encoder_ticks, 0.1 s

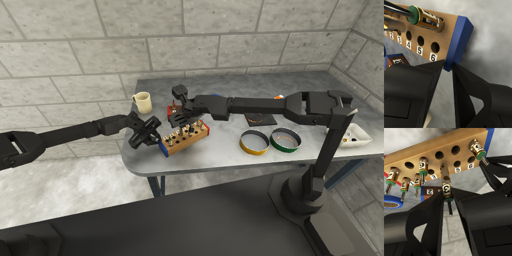R joints 55 13 93 -22 48 44, 399 -87 141, 50 22 -84, -38 93 2, 13. L joints 50 26 87 14 38 64, 398 24 57, 20 -47 -86, -34 79 -51, 15. Camera -128 -17 658, 68 -15 -72, -21 -98 0
2673,2191,3103,1793,2589,2551,13,2614,2347,3042,2209,2480,2773,15

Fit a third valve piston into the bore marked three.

2640,2175,3137,1794,2538,2533,9,2614,2347,3042,2209,2480,2773,14
